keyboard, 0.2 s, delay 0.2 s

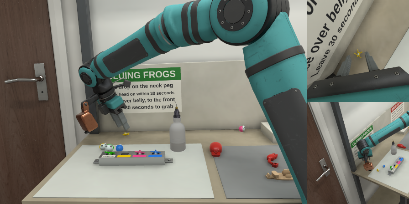R -128 277 966, 32 91 24, 60 0 -80, 42. Camera 1122, -1 20 98, 100 5 0

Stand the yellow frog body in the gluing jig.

> d6 f12 w4
